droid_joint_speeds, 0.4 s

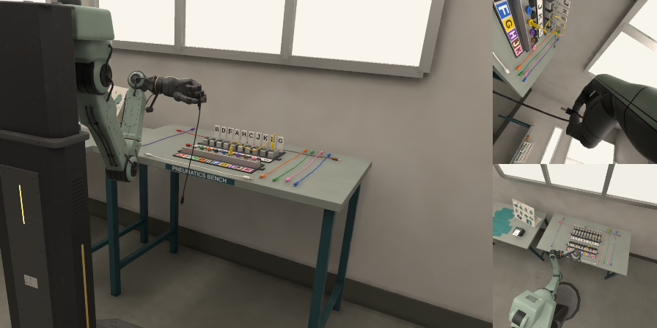R joints -12 24 132 -87 -94 -57, 465 -181 1160, -41 -90 -17, 90 -42 9, 0, tips 23 42 128, 25 66 131, 8 54 76, -13 51 67. Torso joints 550. Base. Camera -867 -839 1400, 90 31 -31, 35 -94 7

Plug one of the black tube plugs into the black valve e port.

[0.06, -0.14, -0.20, 0.61, 0.32, 0.26, 1.00, -0.001, -0.003, 0.001, 0.001, 0.004, 0.001, 0.000, 0.000, 0.000, 0.000, 0.000, 0.000, 0.000, 0.000, 0.000, 0.000]
